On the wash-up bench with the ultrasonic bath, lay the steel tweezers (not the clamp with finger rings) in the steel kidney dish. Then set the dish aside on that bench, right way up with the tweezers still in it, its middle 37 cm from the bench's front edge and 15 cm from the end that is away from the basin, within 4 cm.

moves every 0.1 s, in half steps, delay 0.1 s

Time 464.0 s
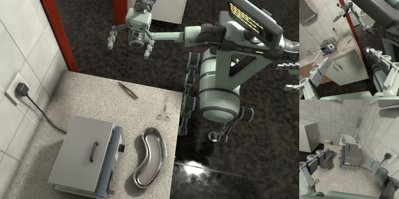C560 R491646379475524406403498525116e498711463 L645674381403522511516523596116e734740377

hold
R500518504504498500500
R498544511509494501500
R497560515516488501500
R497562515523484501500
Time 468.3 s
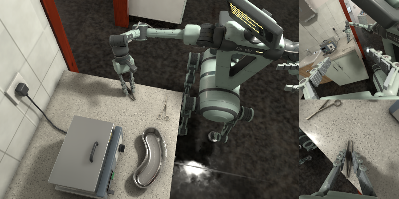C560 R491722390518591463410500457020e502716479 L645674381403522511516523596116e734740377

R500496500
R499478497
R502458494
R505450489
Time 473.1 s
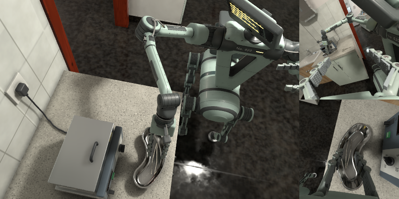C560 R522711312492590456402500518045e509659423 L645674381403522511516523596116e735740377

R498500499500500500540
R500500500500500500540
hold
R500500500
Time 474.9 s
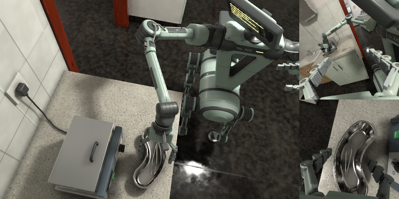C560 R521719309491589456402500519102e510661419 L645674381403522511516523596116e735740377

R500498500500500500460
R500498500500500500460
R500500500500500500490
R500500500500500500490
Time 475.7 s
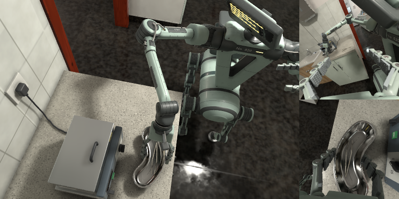C560 R521716309492590456402500519082e510660420 L645674381403522511516523596116e735740377

R504460517
R501476513
hold
hold
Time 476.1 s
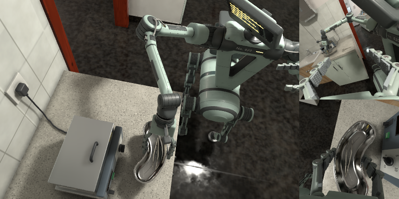C560 R522710312492589456402500519082e510658422 L645674381403522511516523596116e735740377

hold
hold
R506498528500502500500e488508523
R511498560500508500500e477510547
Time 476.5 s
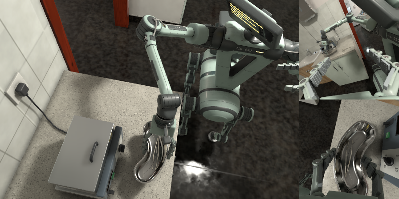C560 R522710312491590456402500519082e510658422 L645674381403522511516523596116e735740377

R514498585500518500500e474506566
R516498601501526498500e476506570
R510500609503532499500e476516570
R502500611503536499500e478524567
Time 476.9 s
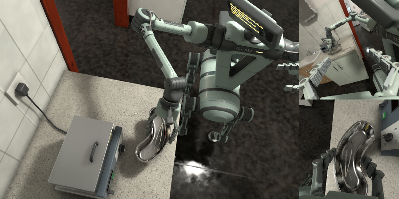C560 R525710332485589457406500534082e504660436 L645674381403522511516523596116e734740377

R491500611503540499500e479532565
R474500607503540499500
R446500591503538499500
R420500572503538499500
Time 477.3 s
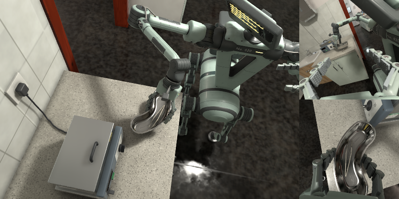C560 R521710355474589463419501559082e499668451 L645674381403522511516523596116e734740377

R403500551503540499500
R394500539503540502500
R390498527503540502500
R388498518502540501500
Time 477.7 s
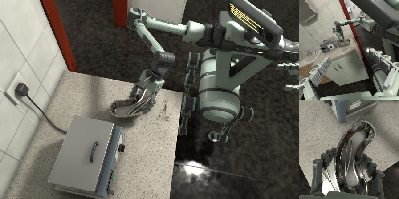C560 R500710366465590473439500579082e497679460 L645674381403522511516523596116e735740377

R387498513502538501500
R386500507501534503500e499502494
R388508504501524503500
R396518502499512502500
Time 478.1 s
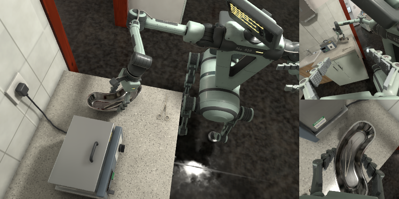C560 R476710368460590483462500593082e497680460 L645674381403522511516523596116e735740377

R418528502
R441534503501502503500
R465532499
R485522497
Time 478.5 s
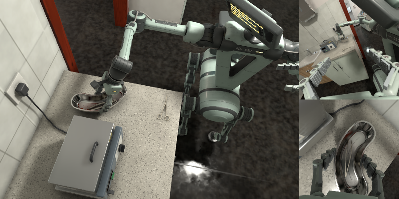C560 R460717369459590485465500594082e496682460 L645674381403522511516523596116e735740377

R496512500
hold
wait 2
R500502500500500500524
hold
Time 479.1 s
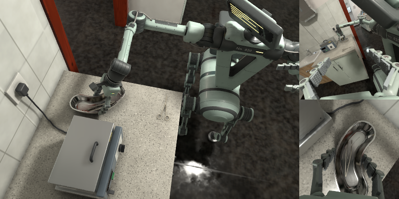C560 R459719368458590485465500594082e496682460 L645674381403522511516523596116e735740377

hold
hold
hold
hold
hold
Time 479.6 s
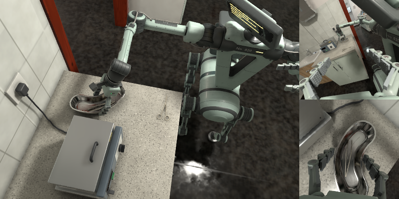C560 R459719368458590485465500594098e496683460 L645674381403522511516523596116e735740377

hold
R505484503
R517456506
R531432511
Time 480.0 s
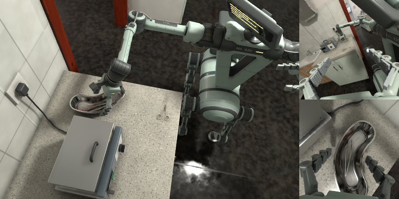C560 R459718369458590485465500594106e496682460 L645674381403522511516523596116e735740377

R542422515
R546426518
R542436515
R531458511
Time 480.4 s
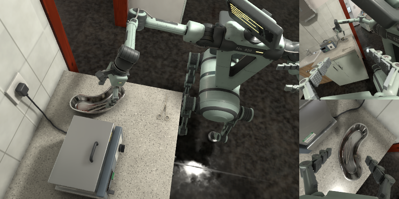C560 R468702372458589484465500594106e497679460 L645674381403522511516523596116e735740377

R516482505
hold
R500500500
hold
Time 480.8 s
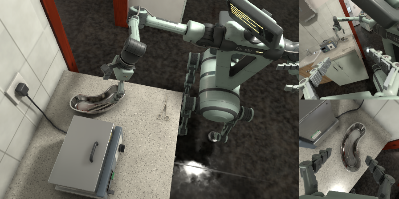C560 R472697373458589485465500594106e497676460 L645674381403522511516523596116e735740377

hold
hold
hold
hold
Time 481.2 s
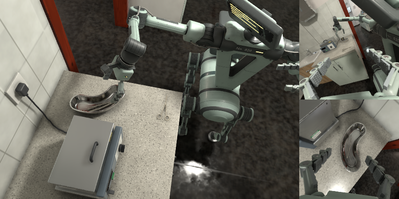C560 R472696373458590485465500594106e497676460 L645674381403522511516523596116e735740377

hold
hold
hold
hold
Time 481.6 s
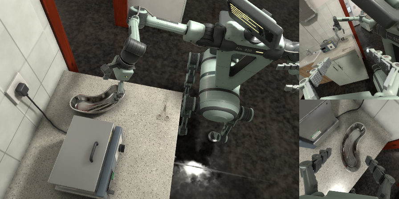C560 R472696373458590485465500594106e497676460 L645674381403522511516523596116e735740377

done
